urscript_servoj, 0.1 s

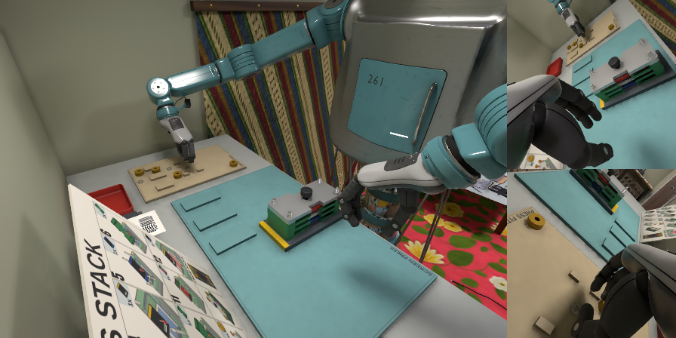R joints 59 44 -48 43 100 -87 -102, 507 -389 36, -1 1 -100, 1 100 1, 11, tips 17 28 106, 18 66 108, 6 43 74. L joints 35 43 -27 120 73 -83 -23, 414 171 151, 0 0 -100, -34 94 0, 33, tips 15 -23 125, 24 -71 126, 7 -71 125. Torso joints 321. Base. Camera 752 322 443, -49 -70 -52, -82 57 0
servoj([1.0300, 0.7606, -0.8461, 0.7492, 1.7408, -1.5135, -1.7813]) # right
rq_move(225) # right
set_thumb([0.017, 0.028, 0.106]) # right
set_index([0.018, 0.066, 0.108]) # right
set_middle([0.006, 0.043, 0.074]) # right
servoj([0.6190, 0.7478, -0.4646, 2.0923, 1.2672, -1.4561, -0.3969]) # left
rq_move(168) # left
set_thumb([0.015, -0.023, 0.125]) # left
set_index([0.024, -0.071, 0.126]) # left
set_middle([0.007, -0.071, 0.125]) # left
set_torso([0.321])
set_base([0.000, 0.000, 0.0000])

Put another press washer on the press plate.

servoj([1.0261, 0.7610, -0.8482, 0.7558, 1.7332, -1.5043, -1.7782]) # right
set_index([0.017, 0.065, 0.108]) # right
servoj([0.6190, 0.7474, -0.4645, 2.0909, 1.2678, -1.4558, -0.3980]) # left
set_index([0.024, -0.072, 0.126]) # left
